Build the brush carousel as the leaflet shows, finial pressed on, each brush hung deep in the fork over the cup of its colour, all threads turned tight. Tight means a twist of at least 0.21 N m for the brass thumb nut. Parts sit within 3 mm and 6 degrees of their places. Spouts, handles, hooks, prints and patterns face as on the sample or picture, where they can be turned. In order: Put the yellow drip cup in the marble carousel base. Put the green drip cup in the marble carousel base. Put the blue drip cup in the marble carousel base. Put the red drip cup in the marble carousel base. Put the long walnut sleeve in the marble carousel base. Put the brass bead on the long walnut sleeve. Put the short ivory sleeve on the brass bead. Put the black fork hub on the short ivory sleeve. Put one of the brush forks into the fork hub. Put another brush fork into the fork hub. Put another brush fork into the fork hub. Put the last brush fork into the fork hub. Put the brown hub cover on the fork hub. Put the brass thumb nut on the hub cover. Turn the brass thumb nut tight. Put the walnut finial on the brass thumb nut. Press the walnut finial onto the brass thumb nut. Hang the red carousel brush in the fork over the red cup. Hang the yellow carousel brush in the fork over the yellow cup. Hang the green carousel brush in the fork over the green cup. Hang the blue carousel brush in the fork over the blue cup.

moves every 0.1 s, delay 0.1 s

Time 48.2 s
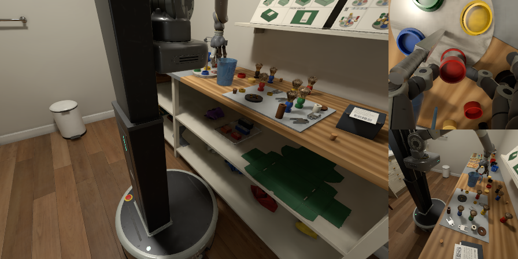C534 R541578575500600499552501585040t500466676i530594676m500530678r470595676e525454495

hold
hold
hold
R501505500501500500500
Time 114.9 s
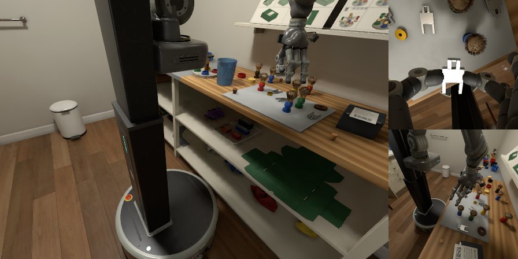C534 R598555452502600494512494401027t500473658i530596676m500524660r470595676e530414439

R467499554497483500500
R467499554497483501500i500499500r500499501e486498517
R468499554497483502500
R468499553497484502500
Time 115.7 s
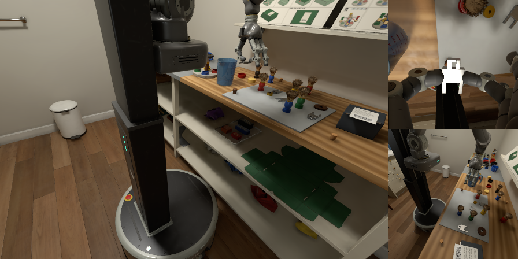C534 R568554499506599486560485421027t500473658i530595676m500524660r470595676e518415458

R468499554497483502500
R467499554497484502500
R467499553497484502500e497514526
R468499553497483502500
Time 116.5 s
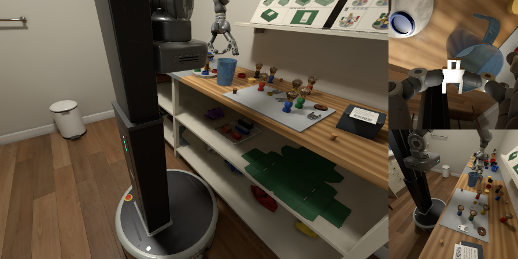C534 R539553546508597478592484463027t500473658i530595676m500524660r470594676e511430483

R469499552497484503500
R472500546497486502500
R478502536498489502500
R485505524499492502500
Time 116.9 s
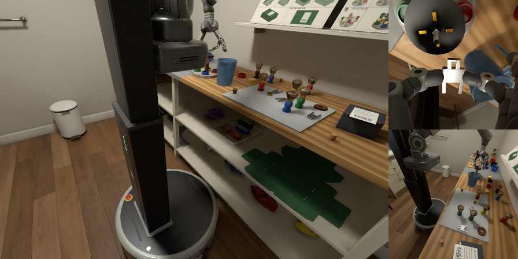C534 R526553566510596474598486484027t500473658i530595676m500524660r470594676e506443496

R493509512500496501500
R498510504
hold
hold
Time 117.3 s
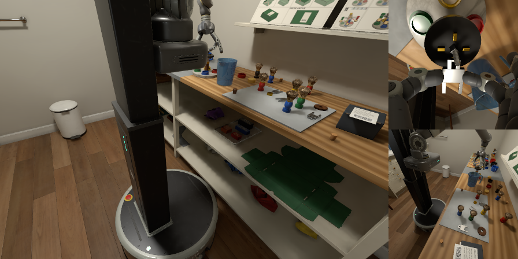C534 R524556569510596474598487488027t500473658i530595676m500524660r470594676e506447499

hold
R499502500499499498500
R499505501498499497500
R499505501
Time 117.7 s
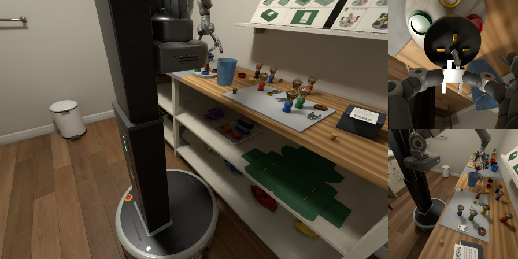C534 R524557570512596473598484489027t500473658i530595676m500524660r470594676e504448500

R501504500500500499500
hold
R501501499
R501500498
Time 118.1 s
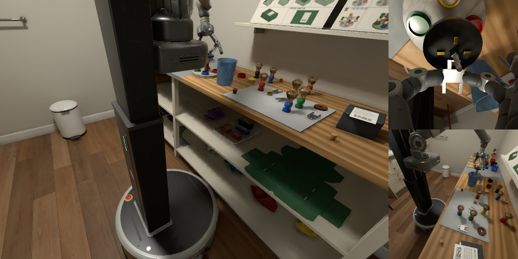C534 R524558570513595473598484489027t500473658i530595676m500524660r470594676e504448500

R501500497
hold
R500500499501500502500
R500502498504501505500
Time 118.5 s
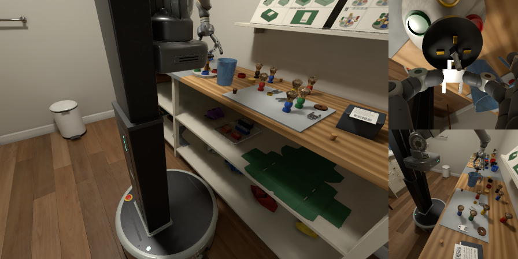C534 R524559569512596474598485489027t500473658i530595676m500524660r470594676e505447499

R501503498509501506500e518486485
R501505498512501506500
R501505498513501505500
R500503499509501503500
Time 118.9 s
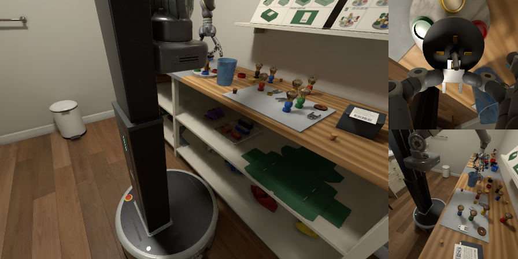C534 R524561569503599489599495486027t500473658i530595676m500524660r470594676e512441492

hold
hold
R499500500
hold
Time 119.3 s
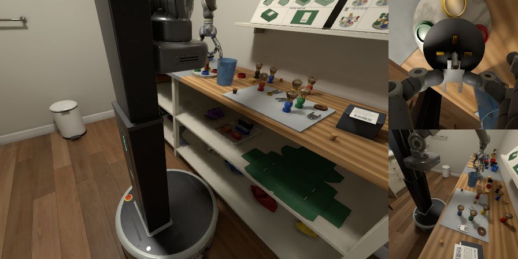C534 R524561569502600492599497485027t500473658i530595676m500524660r470594676e513439491

hold
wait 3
Rt500503499m500496499
R499499500t500500499m500499500
Rt500498500m500502500
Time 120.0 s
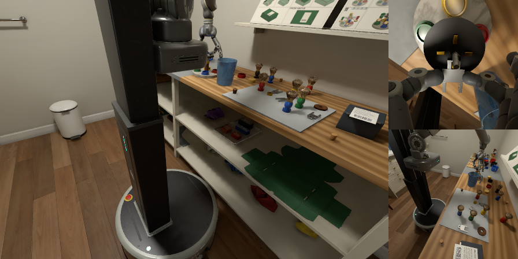C534 R524561569502600492599497485027t500473658i530595676m500525660r470594676e513439491

Rt500497500m500503500
Rt500495500i500502499m500505499r500502499
R501499500i500515492m500504500r500515492
R501493499i500520489r500517491
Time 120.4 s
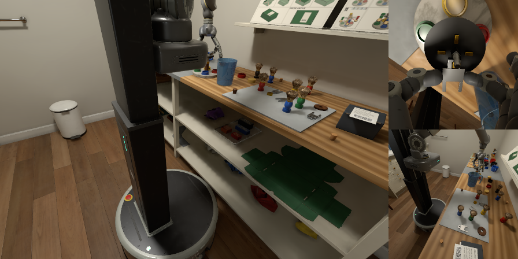C534 R524561569502600492599497485034t500470658i530596675m500528660r470596676e513439491

R502486498500499500500t500497500i500520488m500503500r500519488
R508481493500495500500t500496500i500516489m500503500r500516489
R516481487500491501500i500510492r500513490
R528490478500485502500i500506495
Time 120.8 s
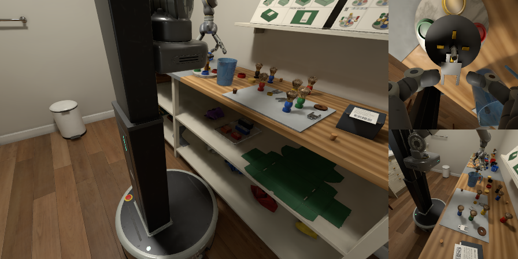C534 R526554567503600492599497490041t500467658i530620661m500531660r470619662e514435487

R538499469500480502500i500502498r500503497
R544504464501476502500i500504496r500503497
R547504462501474502500i500503497
R549505460500474502500i500504496r500505496
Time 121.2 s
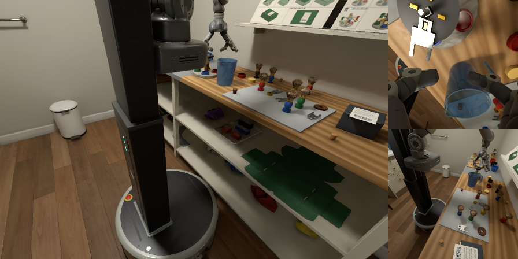C534 R543554553502600494597499523043t500465658i530622660m500532660r470621660e524430476

R549505461500474502500e529497471
R548505461501474502500r500502498
R549504460501474502500
R549504461500473502500
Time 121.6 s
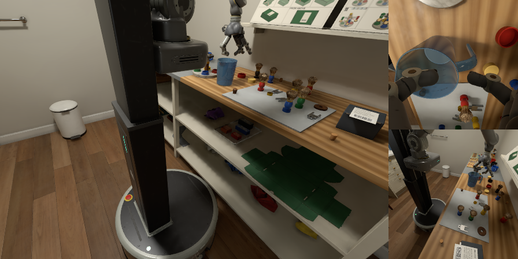C534 R565556536501600496580501559043t500465658i530622660m500532660r470625657e536429463

R548505461500473501500
R548506461501474501500
R548505461501474501500
R549504460501473501500
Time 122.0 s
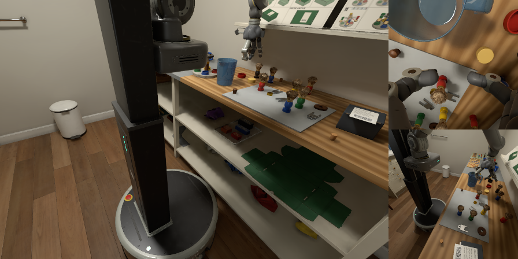C534 R587558520500600497550502587043t500465658i530622660m500532660r470625657e547431451

R548505461501473501500
R548506461501474500500e524515470
R547510462501475500500
R541521467501478500500
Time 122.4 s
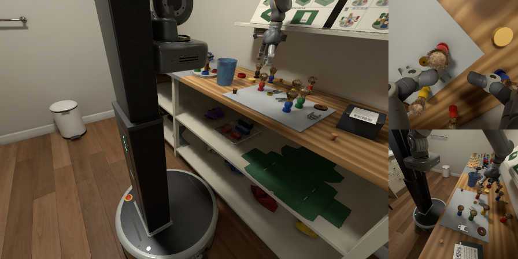C534 R609561503500600499511501599043t500465658i530622660m500532660r470625657e558438438

R532533475501482500500
R520542485500488499500
R510544492500494499500
R503534498
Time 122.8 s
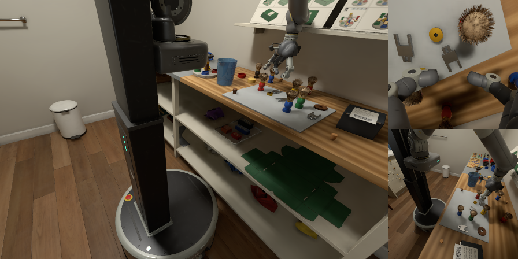C534 R621576493499600500487500599043t500465658i530622660m500532660r470625657e567451435

R500521500
R500508500
R499502500
hold
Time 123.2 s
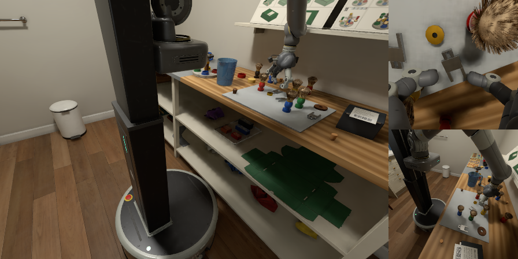C534 R622584493500600500487500599043t500465658i530622660m500532660r470625657e568454436

hold
R500504500
R500509501
R500516501
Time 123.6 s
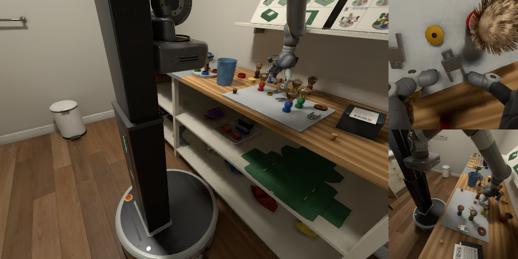C534 R622585493500600500487500599043t500465658i530622660m500532660r470625657e569455437

R500519500
R500516500
R500510500
R500504500
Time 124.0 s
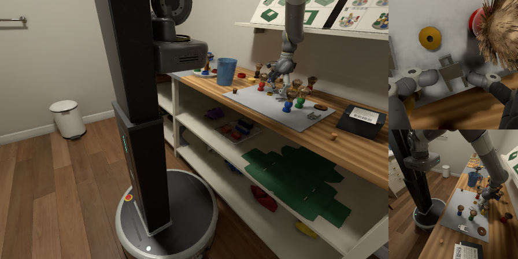C534 R622592493500600500487500599043t500465658i530622660m500532660r470625657e571459438

hold
hold
Rt500507500i500503497m500495500
hold
Rm500495500
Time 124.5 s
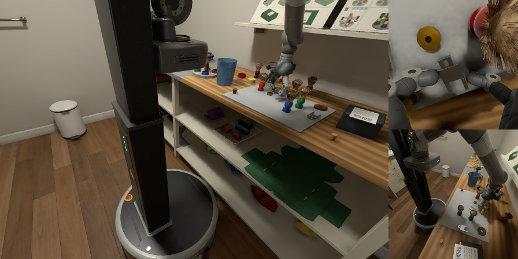C534 R622593493500600500487500599039t500468658i530621660m500530660r470625657e571459438

Rt500501500m500499500
Ri500503497m500497498r500499501
Rt500501498i500500499m500494497r500494505
Rt500503498i500496503m500492497r500493506
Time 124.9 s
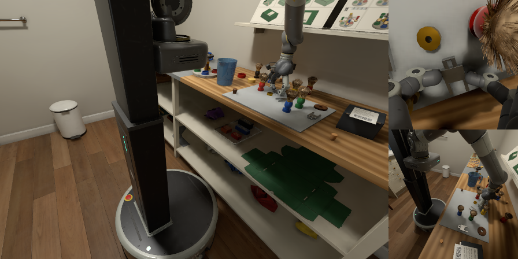C534 R622593493500600500487500599034t500470658i530621661m500528660r470624657e571459438

Ri500494505r500492506
Rt500504499i500494504m500495499r500492506
Rt500503500i500495504m500498500r500492506
Rm500497500r500492505
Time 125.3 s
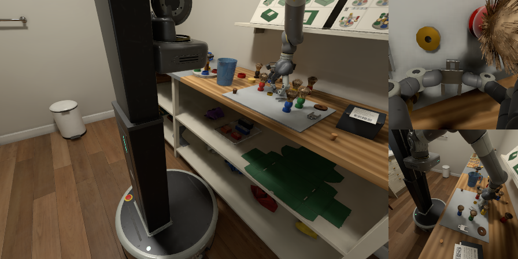C534 R622593493500600501487499599028t500471657i530614666m500523658r470614665e571459438

Rt500504499i500493504m500496499r500492505
Ri500495503m500495499r500492505
R500498499t500505498i500494504m500494498r500492505
R500491499i500492505r500492505
